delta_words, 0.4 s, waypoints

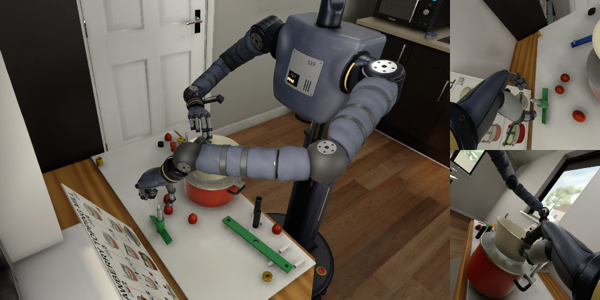R -22 664 958, 17 70 -69, 15 -71 -68, 0, tips 15 39 123, 24 51 125, 6 52 125, -10 43 56, -22 42 51. L -145 685 686, 0 100 -1, 91 -1 -41, 59, tips 15 -10 124, 24 -84 125, 7 -84 125, -10 -40 66, -21 -39 59. Camera 827, 4 59 81, 100 -6 0

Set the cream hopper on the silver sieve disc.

R down 9 tipright 1t505534481i493480490m499482489r500500500l501499501 L right 0 open 1t500500500i500500500m500500500r500500500l500500500
